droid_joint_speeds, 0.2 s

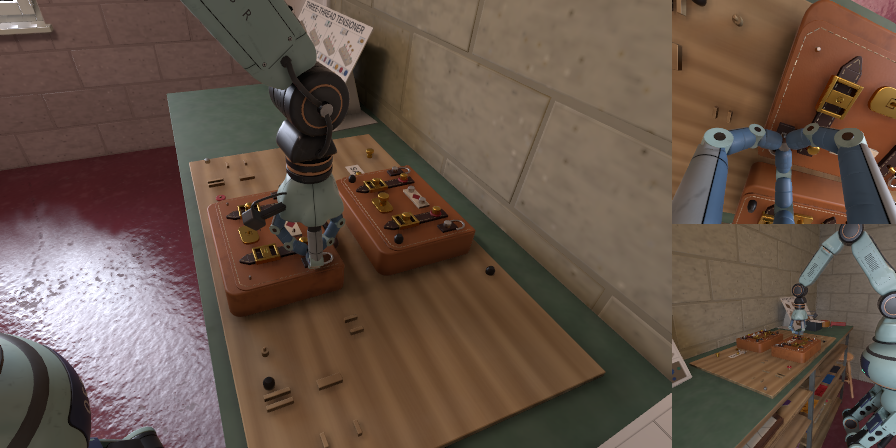R joints 11 20 115 3 37 -74, 413 -84 83, 0 0 -100, 49 87 0, 7, tips 0 -11 132, 10 5 131, -10 5 131. Torso joints 279. Base. Camera 146 -437 503, 52 58 -63, 76 -65 3

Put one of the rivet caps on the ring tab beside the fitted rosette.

[0.01, 0.04, 0.01, 0.01, -0.04, -0.02, 1.00, 0.000, 0.000, 0.000, 0.000, 0.000, 0.000, 0.000, 0.000, 0.000, 0.000, 0.000, 0.000, 0.00]
